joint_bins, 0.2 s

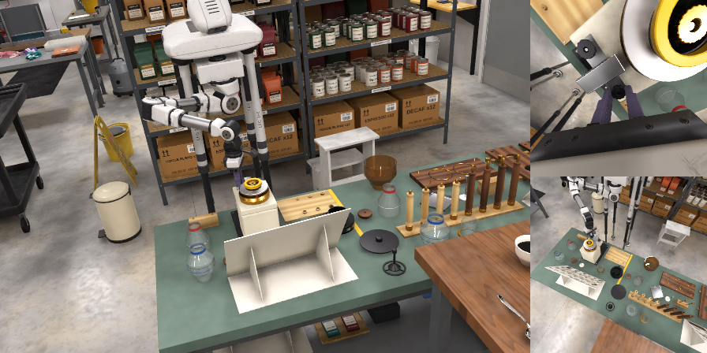R joints 69 103 -94 125 -81 79 165, 629 -42 206, -1 0 -100, 94 -34 -1, 24. Torso joints 690. Base. Camera 2274 -204 1117, -87 14 -48, 22 97 -12

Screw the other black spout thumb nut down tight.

128 128 128 128 128 128 128 90 128 128 128 128
